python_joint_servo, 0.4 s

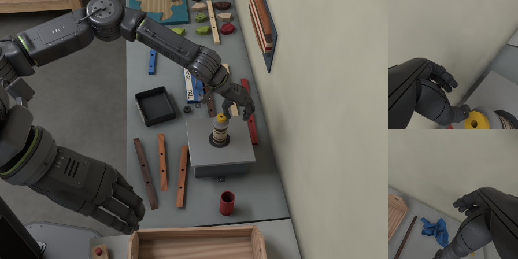R joints 163 19 -147 56 -38 81 -165, 524 -226 668, 0 0 -100, 100 0 0, 81, tips 13 -10 103, 18 89 104, 3 90 105, -11 90 102, -24 88 86. L joints 101 43 -113 68 85 -46 32, 688 308 226, 0 0 -100, -100 -2 0, 34, tips 17 -20 104, 17 -66 105, 4 -66 105, -10 -66 102, -24 -67 91. Torso joints 777. Base. Camera 679 -446 1147, -9 60 -80, 99 15 0
right.servo_j([2.851, 0.329, -2.560, 0.978, -0.655, 1.411, -2.884])
right.gripper.move(0.081)
right.move_thumb(0.013, -0.010, 0.103)
right.move_index(0.018, 0.089, 0.104)
right.move_middle(0.003, 0.090, 0.105)
right.move_ring(-0.011, 0.090, 0.102)
right.move_little(-0.024, 0.088, 0.086)
left.servo_j([1.770, 0.755, -1.977, 1.191, 1.477, -0.799, 0.560])
left.gripper.move(0.034)
left.move_thumb(0.017, -0.020, 0.104)
left.move_index(0.017, -0.066, 0.105)
left.move_middle(0.004, -0.066, 0.105)
left.move_ring(-0.010, -0.066, 0.102)
left.move_little(-0.024, -0.067, 0.091)
torso.move(0.777)
base.move(0.000, 0.000, 0.000)

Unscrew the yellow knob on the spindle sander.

right.servo_j([2.848, 0.330, -2.561, 0.978, -0.655, 1.409, -2.884])
left.servo_j([1.827, 0.845, -2.028, 1.392, 1.410, -0.784, 0.640])
left.gripper.move(0.040)
left.move_thumb(0.010, -0.013, 0.105)
left.move_ring(-0.010, -0.065, 0.102)
left.move_little(-0.023, -0.067, 0.092)
